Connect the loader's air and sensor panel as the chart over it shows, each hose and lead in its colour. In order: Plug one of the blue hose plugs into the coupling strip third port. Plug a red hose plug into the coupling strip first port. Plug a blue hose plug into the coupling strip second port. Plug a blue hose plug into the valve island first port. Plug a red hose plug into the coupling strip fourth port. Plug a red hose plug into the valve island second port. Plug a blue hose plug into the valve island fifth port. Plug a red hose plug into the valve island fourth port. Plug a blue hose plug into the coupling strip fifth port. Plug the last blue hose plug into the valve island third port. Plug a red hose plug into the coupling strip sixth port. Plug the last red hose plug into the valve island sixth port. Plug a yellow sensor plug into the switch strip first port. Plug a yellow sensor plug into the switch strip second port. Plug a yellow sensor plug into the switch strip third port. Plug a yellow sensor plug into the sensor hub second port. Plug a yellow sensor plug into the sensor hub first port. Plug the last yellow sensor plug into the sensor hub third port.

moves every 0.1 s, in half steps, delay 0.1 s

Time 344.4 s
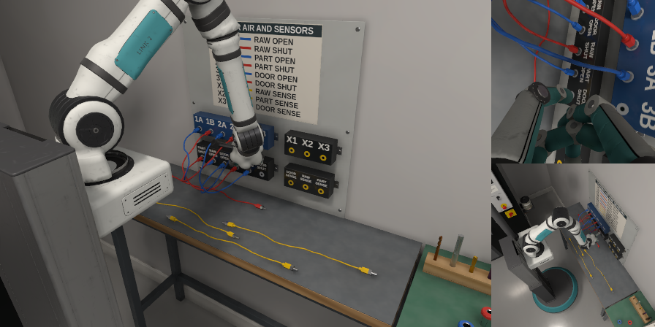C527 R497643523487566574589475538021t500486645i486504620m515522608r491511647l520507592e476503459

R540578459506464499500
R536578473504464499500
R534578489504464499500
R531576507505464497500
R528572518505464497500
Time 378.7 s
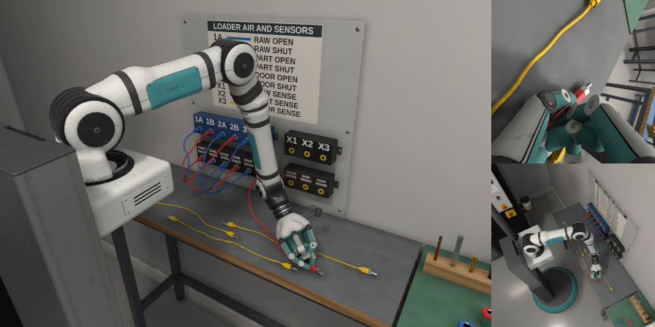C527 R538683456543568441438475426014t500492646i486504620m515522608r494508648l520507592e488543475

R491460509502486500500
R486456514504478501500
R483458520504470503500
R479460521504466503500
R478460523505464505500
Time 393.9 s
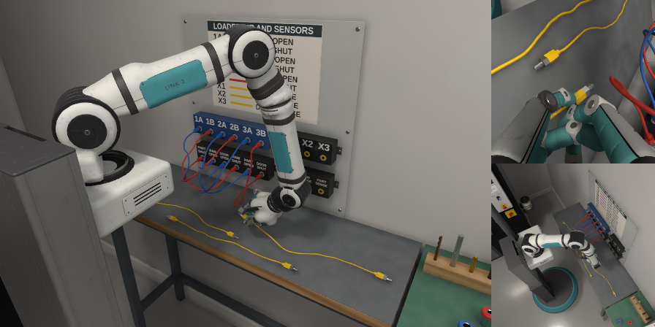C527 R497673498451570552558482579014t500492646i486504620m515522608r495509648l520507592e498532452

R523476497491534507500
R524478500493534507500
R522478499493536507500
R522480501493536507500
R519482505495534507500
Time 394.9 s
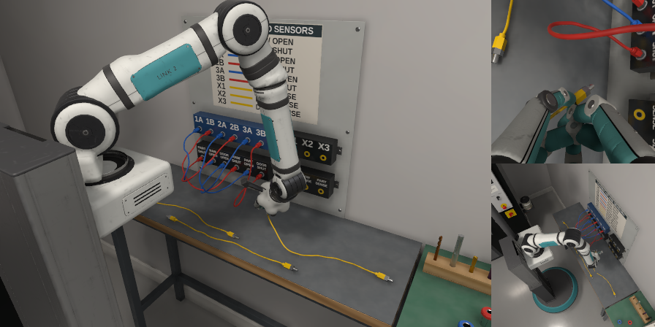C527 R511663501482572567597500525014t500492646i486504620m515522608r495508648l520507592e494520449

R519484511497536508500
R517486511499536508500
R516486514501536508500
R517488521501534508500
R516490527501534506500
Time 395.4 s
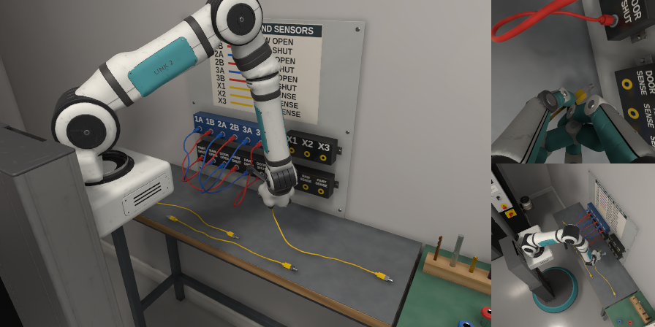C527 R517660505500572569599509491014t500492646i486504620m515522608r495508648l520507592e491516452

R516490531499534506500
R518492531499530506500
R519494533502520502500
R519498533502512500500
R515500524
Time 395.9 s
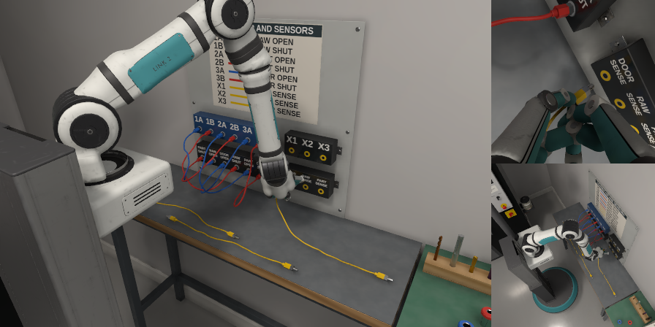C527 R522658514514573567593514466014t500493646i486504620m515522608r495509648l520507592e487516458

R510498516500502500500
hold
R500498500
hold
hold
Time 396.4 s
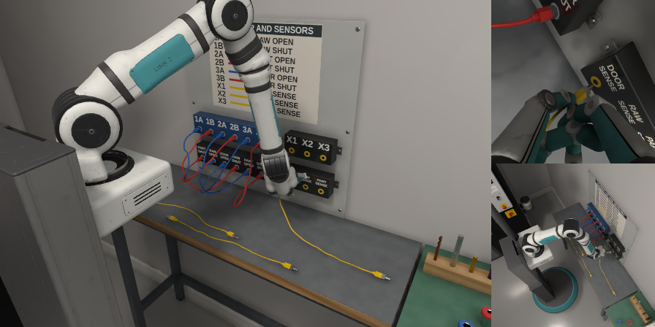C527 R525658517515573567592514464014t500492646i486504620m515522608r495508648l520507592e487516459

R502498502502498498500
R505500505502496498500
R505500505
R501498504
R501498504
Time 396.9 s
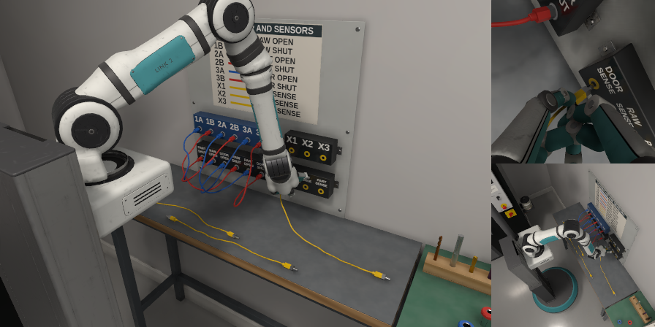C527 R526659519514572568593514466014t500492646i486504620m515522608r495508648l520507592e487517460

R502498502
R502498502
R502498502
hold
hold
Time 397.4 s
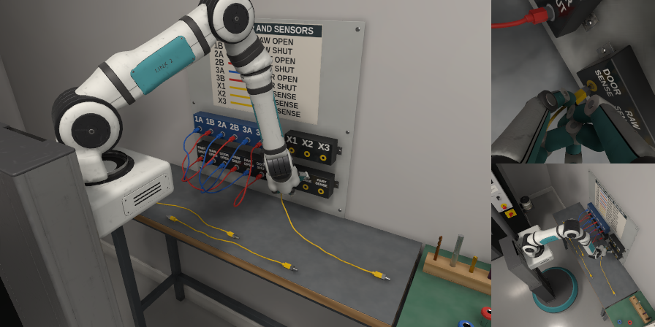C527 R526659519514572568593514466014t500492646i486504620m515522608r495508648l520507592e487518460

R507496509
R512496516
R515496520
R515496522
R515496522t500508494r505496496
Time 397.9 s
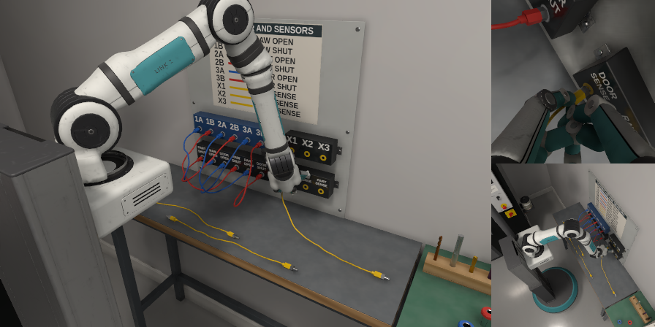C527 R528658522514572568593514466014t500492646i486504620m515522608r493507647l520507592e487518461

R512498516t500509494r508494494
Rt500511492r510493493
R510498514t500514491r514490490
R505498505r515491490
R500496498t500516490
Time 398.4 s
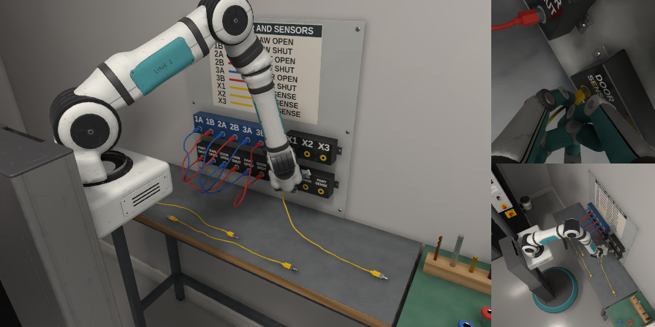C527 R528658522514572568593514466014t500492645i486504620m515522608r494508647l520507592e487519461

R500498498
hold
R502496500
hold
Rt500492501r498502500
Rt500486503r495505500
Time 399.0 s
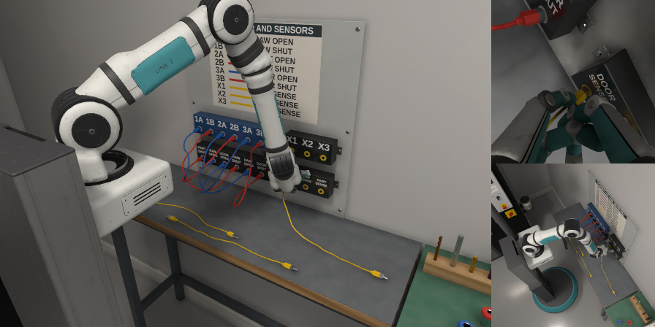C527 R528658522514572568593514466016t500490645i486504620m515522608r494510647l520507592e487518461

Rt500486503r494506500
R498498500t500487502r494506501
Rt500502498r499501500
Rt500509495r502498500
Rt500511495r503497500
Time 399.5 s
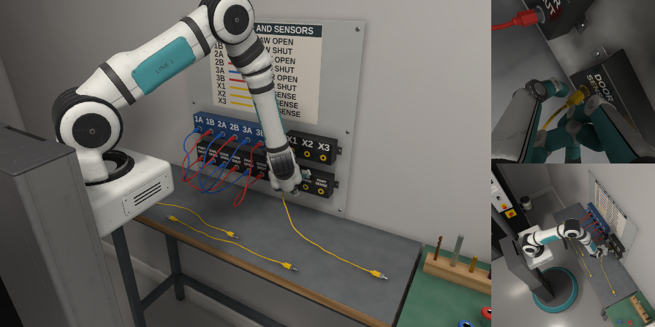C527 R528658522514572568593514466026t500482646i486504620m515522608r490514647l520507592e487518461

Rt500507496r502497500
hold
hold
R499490494
R498482486
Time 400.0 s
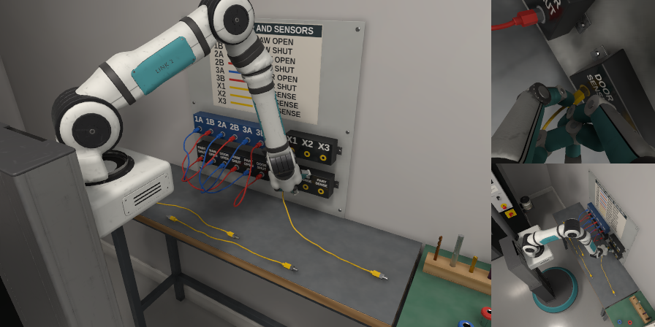C527 R528658522514572568593514466019t500489642i486504620m515522608r492511647l520507592e487518461

R496474473500494498500t500500501
R493468463499488496500t500499501
R493472454499482492500t500499502
R489482448500474488500t500498502
R488488446500468488500
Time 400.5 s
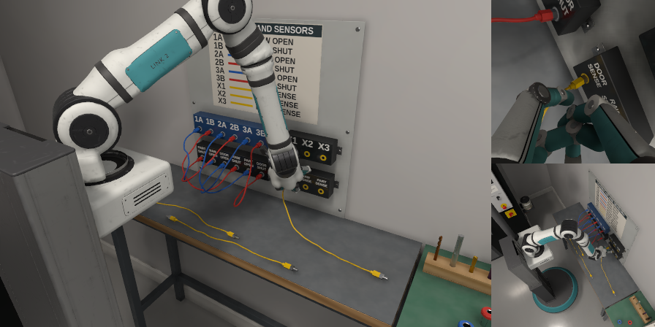C527 R526651511509571569598507479020t500488644i486504620m515522608r492511647l520507592e487511453

R488492446500466488500t500498501
R481500449500466486500t500499501
R472508454502466486500
R466518459502466488500
R461528462501466490500
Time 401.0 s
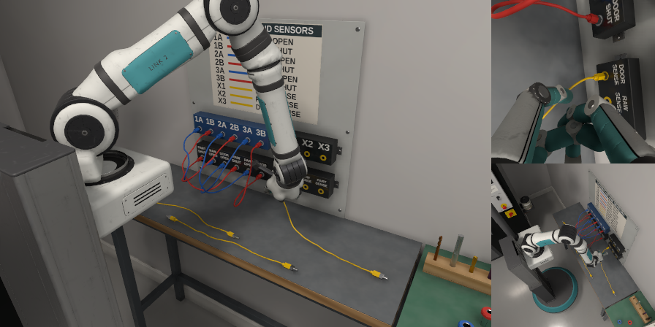C527 R520653498495571571599495512021t500486645i486504620m515522608r492511647l520507592e491512444

R459532464501466490500
R459530464503464490500
R459530464503464490500
R459530464503466492500
R456532467505466493500
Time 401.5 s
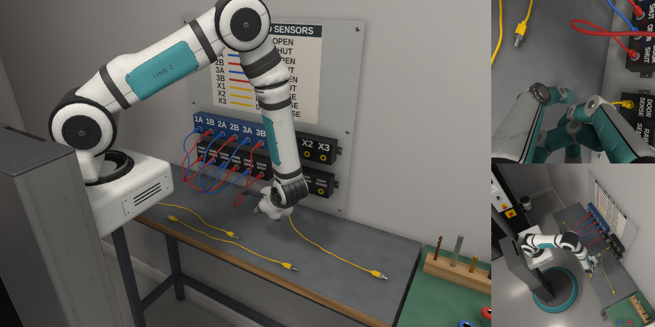C527 R507663487477569568587484546021t500486645i486504620m515522608r492511647l520507592e496520439

R451536473505464491500
R448538482505464491500
R445540492507466493500
R444542496507468495500
R448540496505470495500
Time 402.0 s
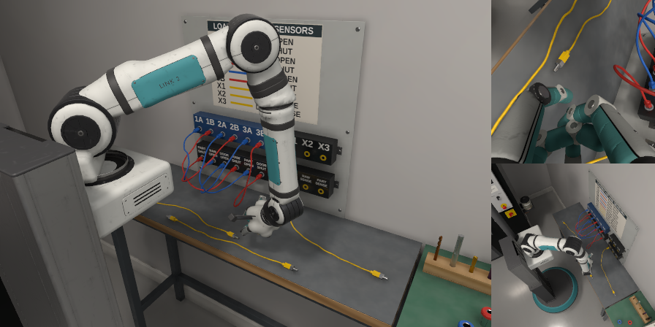C527 R494673484461567563569475568021t500486645i486504620m515522608r492511647l520507592e501530440

R462528498505478495500
R474516500505486497500
R486506498
hold
hold
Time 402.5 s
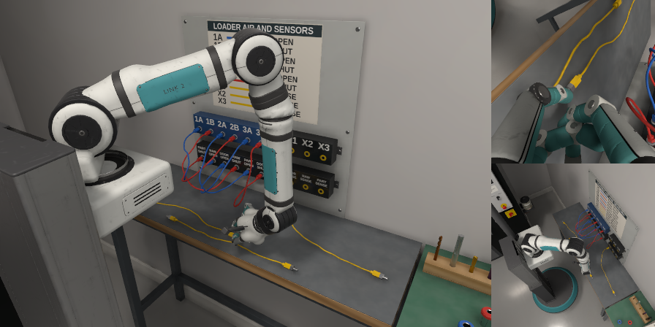C527 R488677483456567560560472575021t500486645i486504620m515522608r492511647l520507592e502535442

hold
Rt500496500r496505500
hold
Rr497504500
Rt500499499
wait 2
Rt500500501
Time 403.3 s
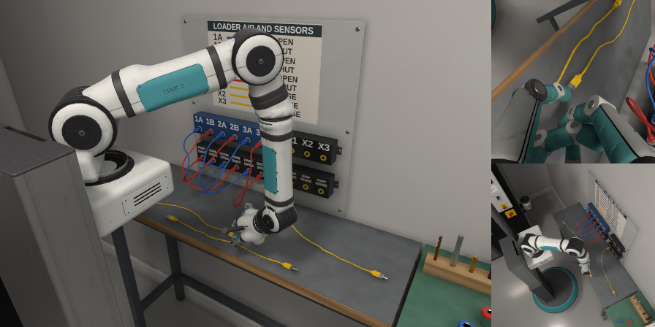C527 R488677483456567560560472575028t500482645i486504620m515522608r488516647l520507592e502535442

hold
Rt500499501
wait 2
R488504512
R478510527
R473512534
R473514532500502500500
R479516521
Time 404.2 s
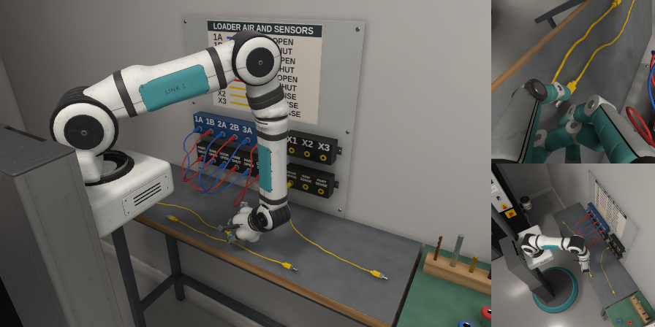C527 R483680490456567560560472575028t500481646i486504620m515522608r488516647l520507592e501537449

R488516510
R493514505500500500500
R495512503
R498506502
hold
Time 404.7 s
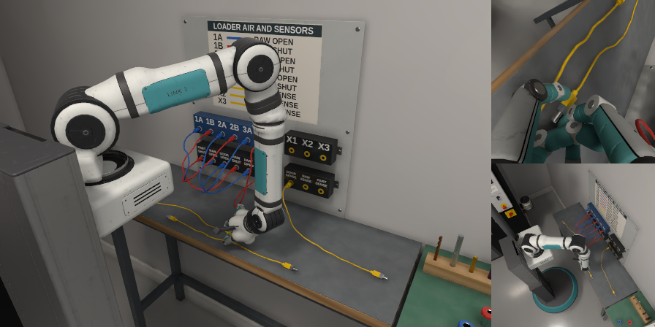C527 R481684492456567560560472575028t500481646i486504620m515522608r488516647l520507592e501541452

hold
Rt500508500r505494500
hold
Rr505494500
Rr505493499
Rt500507496r504493499
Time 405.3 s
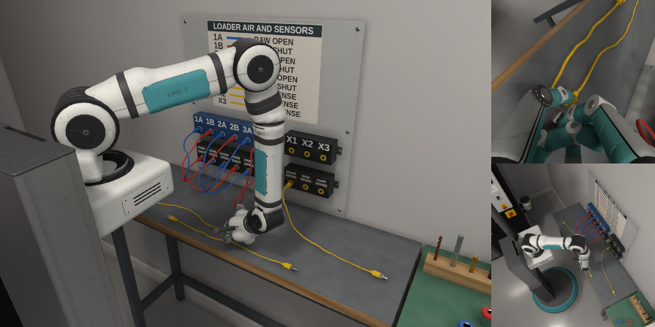C527 R481684492456567560560472575020t500488646i486504620m515522608r492512648l520507592e501541451

Rt500510493r504493499
Rt500510493r504491497
Rr506487494
Rt500506495r507483491
Rt500504497
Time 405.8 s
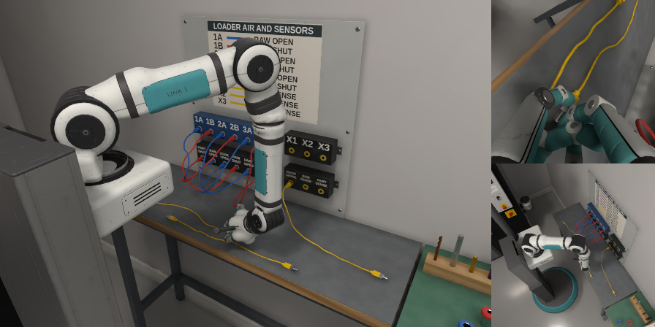C527 R481684492456567560560472575018t500490644i486504620m515522608r493512650l520507592e501541451

hold
hold
R500496498
R507490495
R524488487
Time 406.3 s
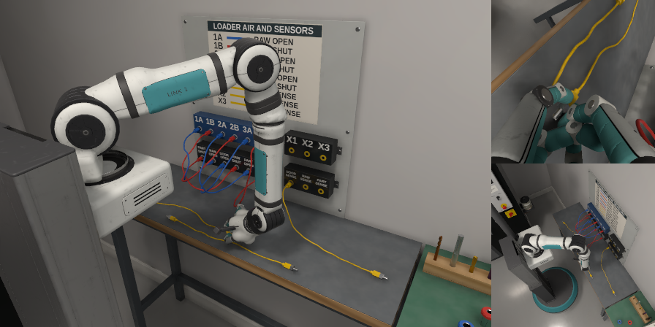C527 R482684492456567560560472575017t500487646i486504620m515522608r495508649l520507592e501540451

R540488476
R556490466500498500500
R567494459500496500500
R571496456
R571496456500498500500
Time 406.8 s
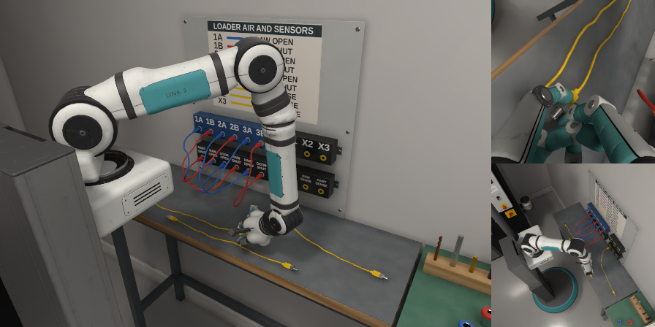C527 R496682484455567560559472576017t500487646i486504620m515522608r495508649l520507592e504541440

R571496456
R571498454500502500500
R572498452
R572498450498504500500
R572498450498506498500
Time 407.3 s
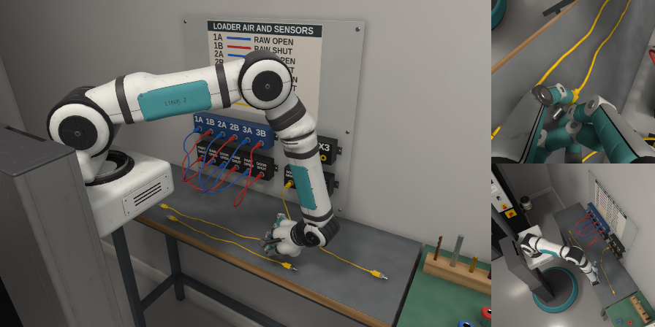C527 R519681470456567560560472575017t500487646i486504620m515522608r495508649l520507592e506546429

R570500450500506498500
R570498450500506500500
R568498449500506500500
R566500451500510498500
R562502450500516498500
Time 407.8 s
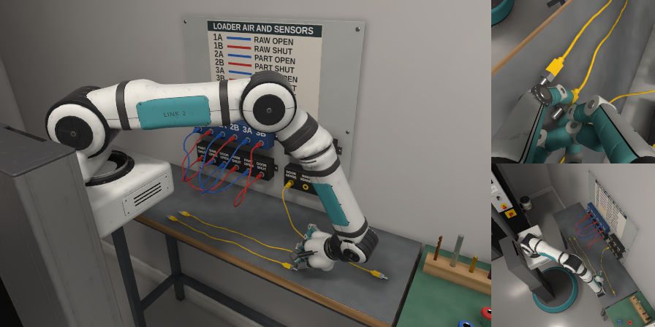C527 R537681457459567562564472572017t500487645i486504620m515522608r495508649l520507592e507555419

R560502450500518500500
R558500450500520500500
R558502450500520498500
R556502452500518498500
R542506462500514500500
